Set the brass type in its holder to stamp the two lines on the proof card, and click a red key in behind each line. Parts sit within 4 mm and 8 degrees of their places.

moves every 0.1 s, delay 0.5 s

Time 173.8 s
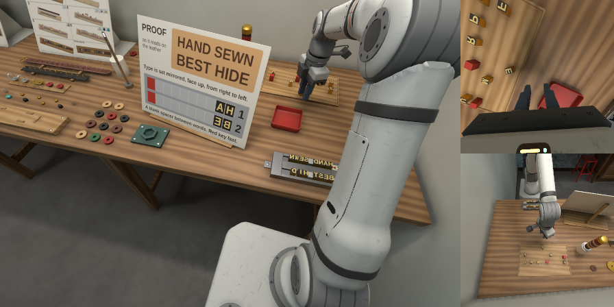C556 R565623398500600500524500403026e552530309

R500502500
hold
hold
R500502501
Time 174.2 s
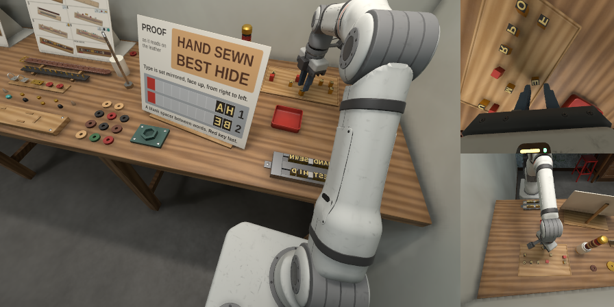C556 R569627411500600500532500405026e555541322

R500505501500499500500
R500510501
R500513500
R500512500
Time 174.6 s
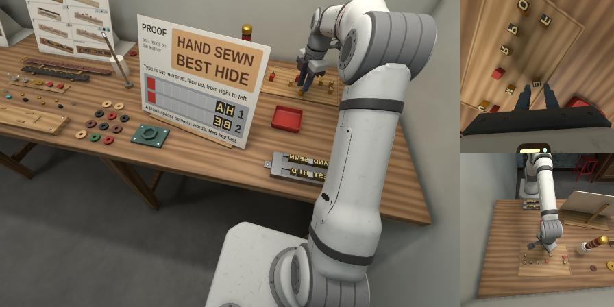C556 R569628411500600500532500405026e555542323

R500508500
hold
R500501499
hold
